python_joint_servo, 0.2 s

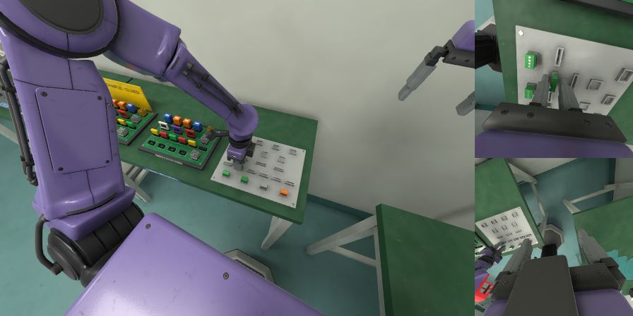R joints 131 23 67 58 -6 -134 81, 571 -187 320, 0 0 -100, 0 -100 0, 94. L joints 153 10 16 123 -17 -43 -39, 416 180 31, -1 0 -100, 99 12 -1, 23. Torso joints 642. Camera 115 33 541, 51 27 -82, 46 -89 0
right.servo_j([2.282, 0.401, 1.169, 1.009, -0.111, -2.333, 1.421])
right.gripper.move(0.094)
left.servo_j([2.668, 0.181, 0.281, 2.142, -0.290, -0.743, -0.683])
left.gripper.move(0.023)
torso.move(0.642)

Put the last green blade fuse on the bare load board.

right.servo_j([2.281, 0.400, 1.169, 1.008, -0.111, -2.333, 1.420])
left.servo_j([2.671, 0.178, 0.280, 2.145, -0.294, -0.736, -0.683])
